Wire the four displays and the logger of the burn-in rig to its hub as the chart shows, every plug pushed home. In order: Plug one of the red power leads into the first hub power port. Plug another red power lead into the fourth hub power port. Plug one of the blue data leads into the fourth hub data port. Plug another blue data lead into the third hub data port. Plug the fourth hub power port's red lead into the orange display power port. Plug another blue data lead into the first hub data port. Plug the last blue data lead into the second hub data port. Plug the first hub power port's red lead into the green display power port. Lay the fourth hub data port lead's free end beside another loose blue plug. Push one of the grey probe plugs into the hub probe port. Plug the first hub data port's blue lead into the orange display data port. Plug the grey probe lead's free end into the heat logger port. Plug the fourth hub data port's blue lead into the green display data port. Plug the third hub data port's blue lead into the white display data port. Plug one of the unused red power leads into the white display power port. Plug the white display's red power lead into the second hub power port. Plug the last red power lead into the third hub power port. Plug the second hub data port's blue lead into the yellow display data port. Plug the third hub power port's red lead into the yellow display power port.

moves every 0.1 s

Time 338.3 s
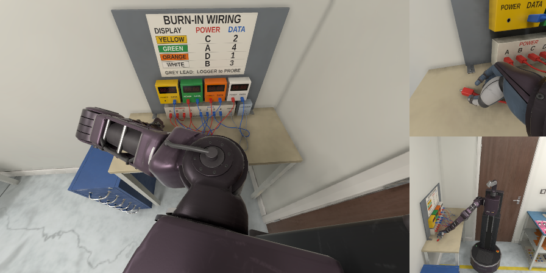C552 R423645383436571529541500591015t512520604i513559606m505536562r492533555l482533550e436563307 E422552

R492511503
R496509501
R499505500
hold
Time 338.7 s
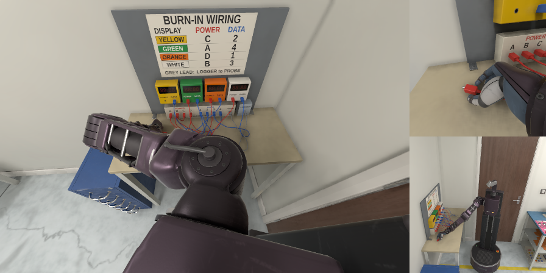C552 R421648384436572529541500591015t513520604i513559606m505536562r492533555l482533550e437567307 E422552

hold
Rt499504501i500494500
R500500499t499504500
Rt499505500i500493500
R500500500t499506500i500493500
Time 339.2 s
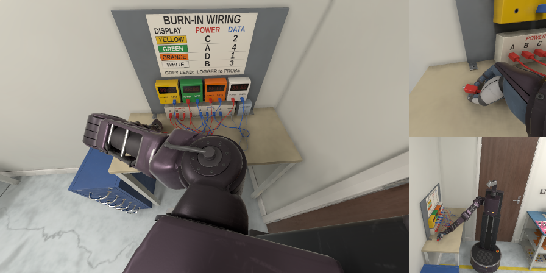C552 R421648384436572529541500591010t513523605i513554606m505536562r492533555l482533550e437567307 E422552

Ri500493500
Rt499505500i501492500
Rt500506498i501493497
Rt501515495i503485494m500500498r500501498l500500498
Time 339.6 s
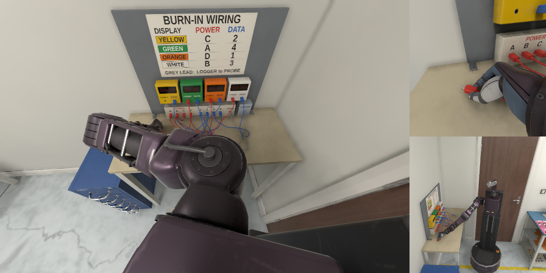C552 R421648384436572529541500591006t513525605i513550607m505537562r492533555l482533550e437567307 E422552

Rt501523491i504478489m500500497r500500497
Rt501524490i504478489
Rt502525490i504477489m500500497r500500498l501500498
Rt501524491r500500498
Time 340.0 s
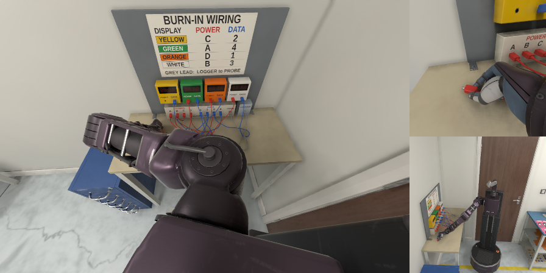C552 R421648384436572529541500591004t514526605i514549606m505537559r492533553l482533548e437567307 E422552

R501498499t501517494i503483493m500500497r500500498l501500498
R500490499t500515495i502486495r500500498l500500498
R500480499t501513496i501488496m500500497r500500498
R500467499t502512497r500500498l500500498
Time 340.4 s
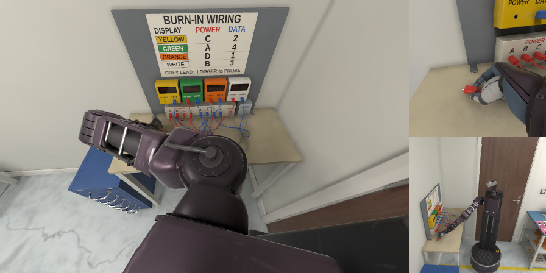C552 R421644384437572529541500591004t512526605i514550606m505537556r492533550l482533545e436563307 E422552

R502458499500502500500t502512497m500500498r500501498e499455508
R506458499500508500500i502486495m500500498l500501498
R512465500500514500500t502516495i502484494
R514475501500517500500t502518494i503482493m500501498r500501499
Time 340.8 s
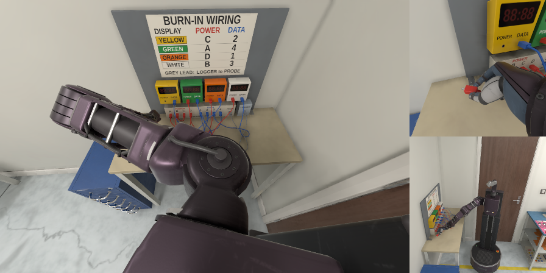C552 R424629384440572535551500586005t512526605i514549606m505537554r492534548l482534543e434547306 E422552

R515482502500519500500t502520493i503480492l500501500
R516486502501520500500t503522492i501478490
R516488502501520500500t507523491i498477488r499501499l500501500
R516488501501520500500
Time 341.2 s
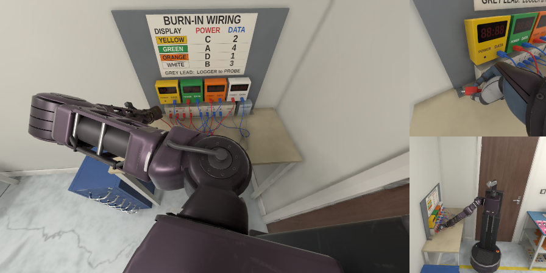C552 R431622386452571551572500569004t509527604i514549606m505538552r492535547l482535543e431547298 E422552

R515488501500520500500
R514488501500519500500i505477489
R514489502501519500500e498529483
R515488502501520500500e500521491
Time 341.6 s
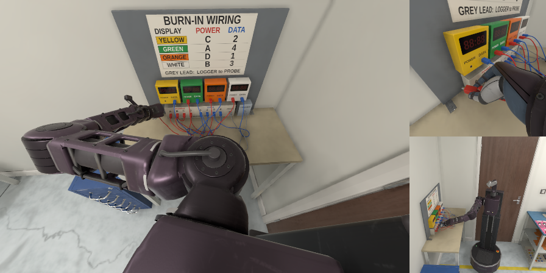C552 R437617387467571562588500547005t514526605i513548606m505538552r491536547l482535543e428558288 E422552

R515487502501520500500t502521492i504480491r500501500
R515487502501519500500t501519493i503483493
R515489503501519500500t501517494i503485494
R514494506501518500500t501513496i502489496
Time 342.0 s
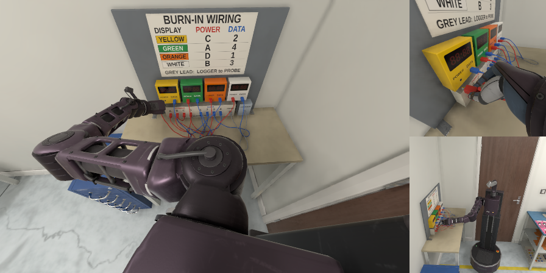C552 R444612389486571569598500520005t513526605i513549606m505538552r491536547l482535543e429563288 E422552

R512500508500515500500i502488496
R507507509500509500500t501513496i502486495
R503510508t501512497i502487496
R501507504i502487495
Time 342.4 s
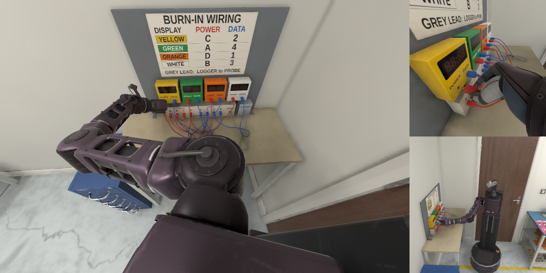C552 R447614392496571571600500506005t513526605i514549606m505538552r491536547l482535543e432568294 E422552

hold
hold
hold
R500499501497502500500
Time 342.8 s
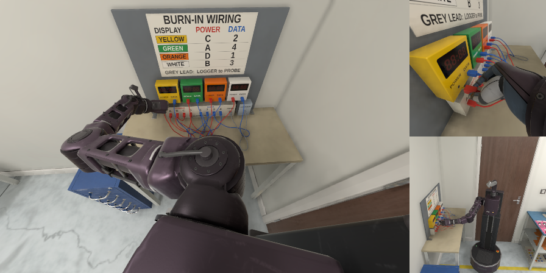C552 R447615393496570571600500506005t513525605i514549606m505538552r491536547l482535543e432569295 E422552

R501499503494503500500e503490515
R501498505
R500498505
R499499505
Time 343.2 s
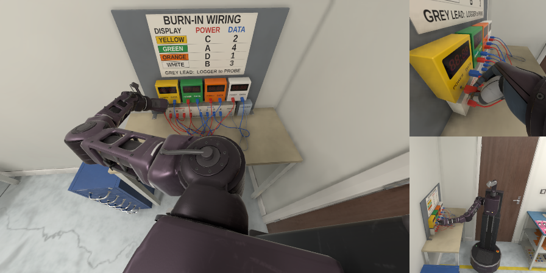C552 R447615395498574567600500503005t513525605i514549606m505538552r491536547l482535543e433567299 E422552

R499499505
R499499504500500501500t501514495i502487495
Rt501516494i502484494
R499500501500500500500t502518494i502482493
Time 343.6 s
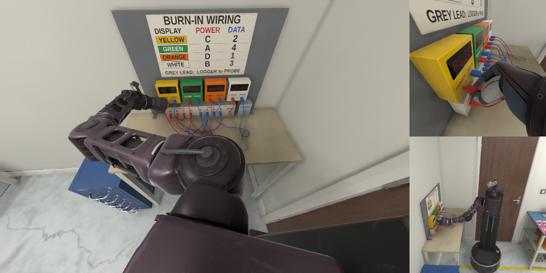C552 R447615396498574567600500503005t512527604i514550606m505538552r491536547l482535543e434567302 E422552

Rt503519493i503479491
Rt503521492i504477490
R500499501t504526489i506472486
R499499503t505530486i506467482
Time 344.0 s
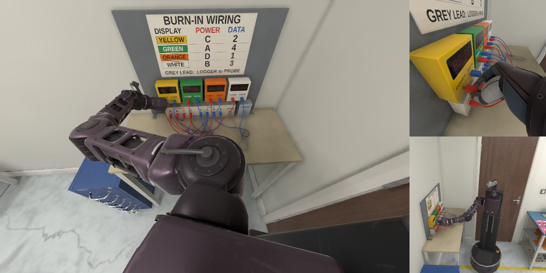C552 R447615396498575567600500502004t512527604i514550606m505538552r491536547l482535543e434567302 E422552

R498499504t505531485i506467480
R498500505i507467481
R497500506
hold
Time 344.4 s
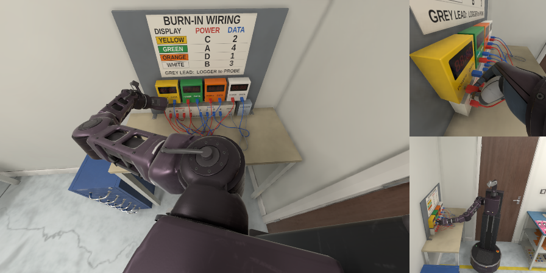C552 R446615398499575566600500502003t511528604i513550606m505538552r491536547l482535543e434568304 E422552

hold
hold
R497501506
R496501507
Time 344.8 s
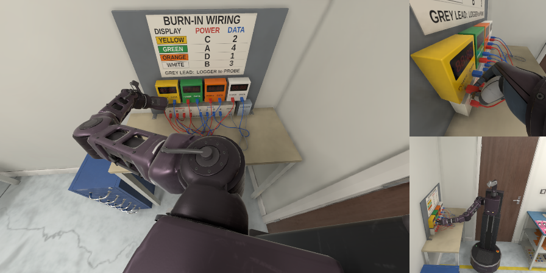C552 R446615398499575566600500502003t510528604i513550606m505538552r491536547l482535543e435568304 E422552

R496501508
R495501508
R495501509
R495502510
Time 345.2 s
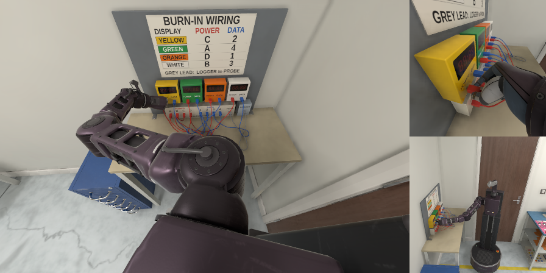C552 R445615399499575566600500501003t508529603i513551606m505538552r491536547l482535543e435568306 E422552

hold
hold
hold
hold
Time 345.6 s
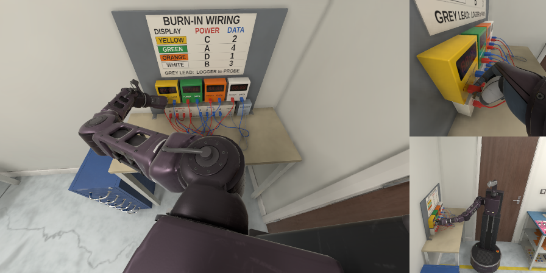C552 R445615400499575567600500502002t508530603i513552606m505538552r491536547l482535543e436568307 E422552

R498500502500499500500t504515495i503481493
R500499500t500499500i500499500
R500499500500500500500t500498500i500502500
R500498499t500496500i499504500
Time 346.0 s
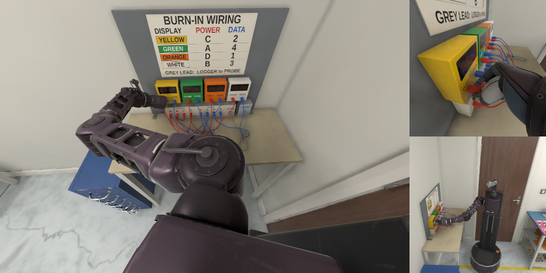C552 R446615399499575566600500501006t507528603i512554607m505538552r491536547l482535543e436567305 E422552

R501491495t502490500i500509498m500500502r500500501l500500501
R503483489t503483501i500516498m500497504r500498505l500500503e491485490
R511478483496499500500t504488501i501511499m500500505r500499503l500498504e489475487
R521478478491499500500i500505500m500500505r500498505l500499502e490468487
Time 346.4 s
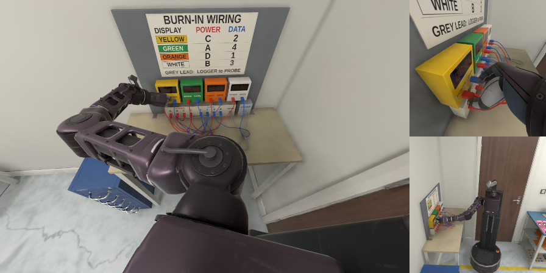C552 R449608394498577563600500503026t511513604i513568605m505537557r491535551l481534546e433561300 E422552

R530482476487499500500i500499500m500500505r500499504l501498503e493464491
R536487476484499499500t501500500m500500505r500499504
R538493476483499499500t501500500m500500503r500500502l501499502
R538498475483499499500i500499500l500500501e504468506
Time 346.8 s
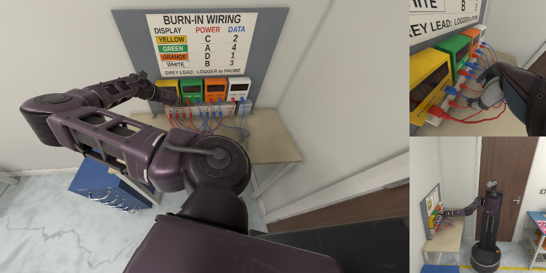C552 R463604384498589545600500505026t512513604i512566605m505537562r491534555l482532549e431547298 E422552

R536504476484499499500l500500501e507471511
R532507479485499499500
R524506485489499499500
R515504490493499499500
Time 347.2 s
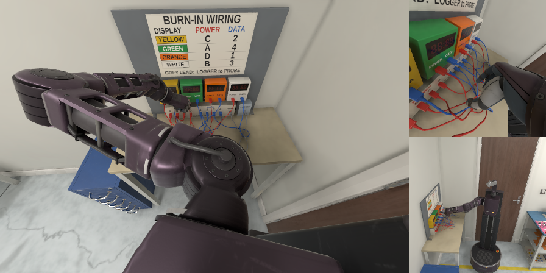C552 R475607376498596528600500507026t512513604i513566605m505537562r491534555l482532550e433537302 E422552

R508502494
hold
R501499498
hold
R502499500t500505500i500495500
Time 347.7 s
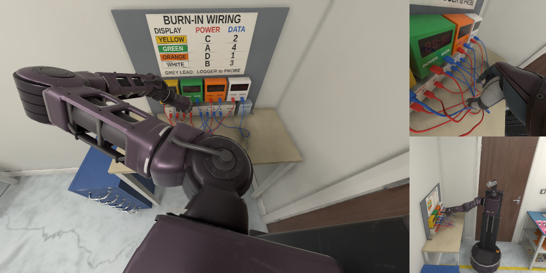C552 R476607375498597526600500507026t512513604i513566605m505537562r491534555l482532550e434537303 E422552

R509497504502500500500
R520494508505500501500i500495500
R532490513509500501500t500501500i500499500
R541489518512500501500t501507499i501492499e517486525
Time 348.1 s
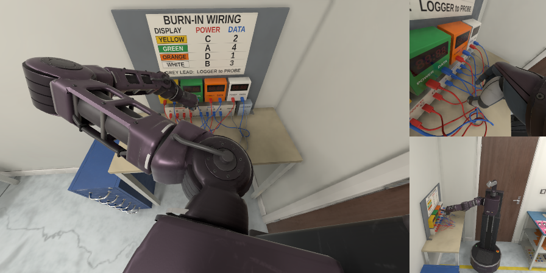C552 R486605380498594534600500507019t512517604i513561605m505537562r491534555l482532550e436535307 E422552

R546490521513500501500t500502500i500498500
R548494521513501501500t501511498i501489498m500500499r500500499
R549501521513501500500t500499500i500502500m500500501r500500501
R547508521513500500500t500498501m500500501
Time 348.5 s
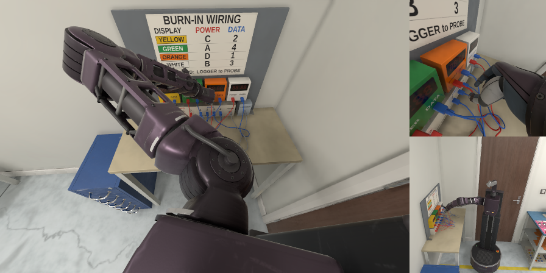C552 R505604390497586550600500506010t513523604i513555604m505537562r491534555l482532550e447529320 E422552

R544513520513500501500i499505501m500500501r500500501
R540515517512500501500e546499537
R531514513509500500500e536505527
R520510509506500500500e525506518
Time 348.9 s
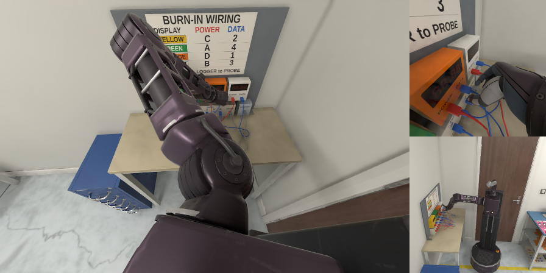C552 R520609397496578562600500506015t513520605i513559605m505537563r491534556l482532550e464527334 E422552

R510505503e513504509
R503501500502500500500e506502504
Re501501501
hold
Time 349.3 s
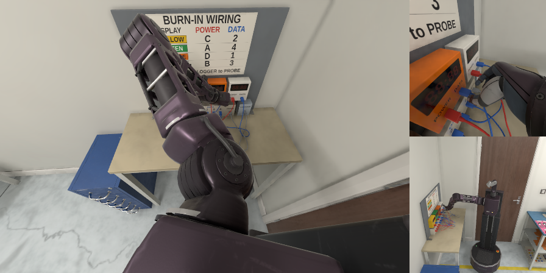C552 R522610398496577564600500506015t513520605i513559605m505537563r491534556l482532550e468528337 E422552

hold
R500491494t500495500i500505500
R500482488499500500500t500493500i500507500
R498477476494500500500
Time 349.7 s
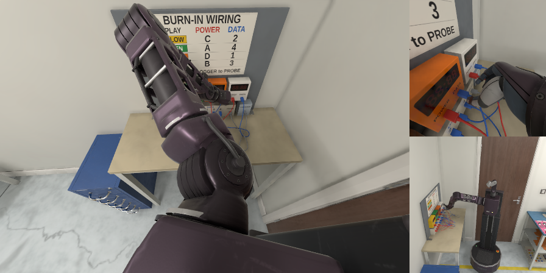C552 R521606395496578563600500506023t513515605i513564605m505537563r491534556l482532550e468524335 E422552

R496478466489500500500
R493483460487500499500
R493490460486500499500
R494495469488500499500
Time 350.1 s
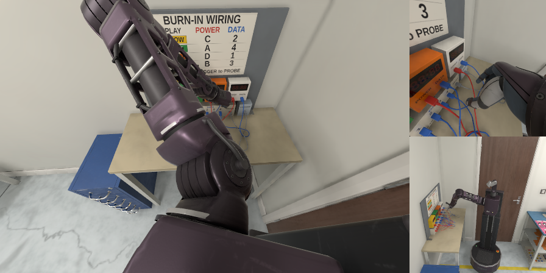C552 R519600379497588548600500506025t513513605i513565605m505537563r491534556l482532550e464513327 E422552

R496498479491500500500
R498500489495500500500
hold
hold
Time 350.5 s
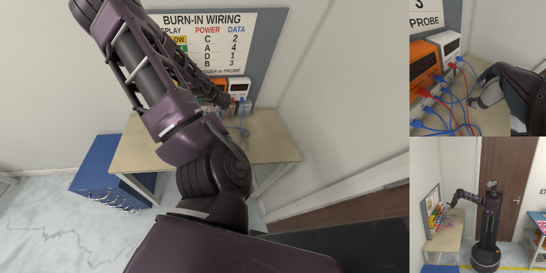C552 R518600375497591542600501506025t513513605i513565605m505537563r491534556l482532550e462512325 E422552

hold
hold
hold
hold
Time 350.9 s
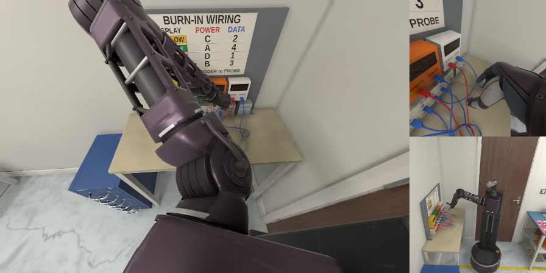C552 R518600375497591542600501506025t513513605i513565605m505537563r491534556l482532550e462512325 E422552

hold
hold
hold
hold
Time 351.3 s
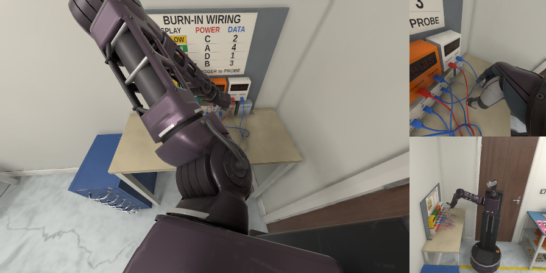C552 R518600375497591542600501506025t513513605i513565605m505537563r491534556l482532550e462512325 E422552

done
